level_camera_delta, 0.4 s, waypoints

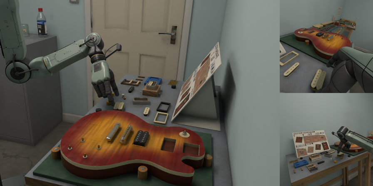R -87 438 974, 42 91 -4, -10 0 -100, 53, tips 19 7 149, 20 106 150, 8 53 90, -14 49 80. Base. Camera 498, 2 39 92, 100 -5 0

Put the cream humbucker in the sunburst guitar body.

R516530494500500500501t500501500i500499500m500500500r500500500 B500500500
